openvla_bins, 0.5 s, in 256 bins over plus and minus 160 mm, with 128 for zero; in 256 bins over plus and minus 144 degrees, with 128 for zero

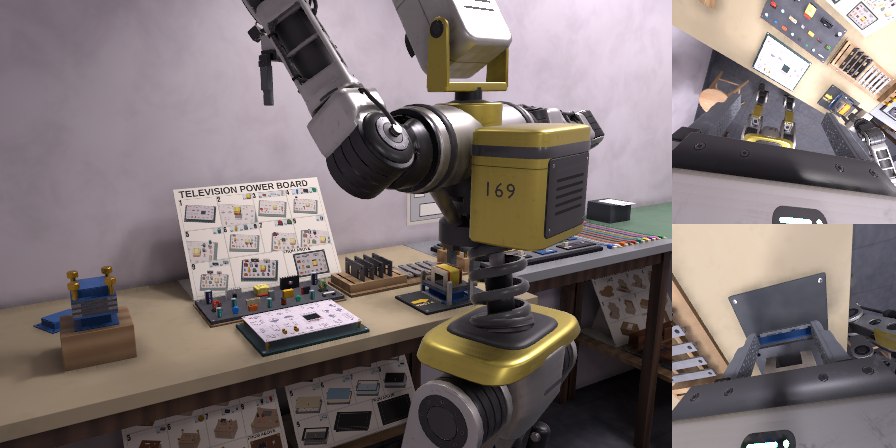R 317 133 1408, 2 98 22, 46 18 -87, 70. L -89 -253 1136, 2 98 22, 70 -17 70, 110. Base. Camera 489, -2 -98 -22

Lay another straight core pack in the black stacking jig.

131 80 148 129 151 133 162 128 128 128 128 128 128 255 128 128 128
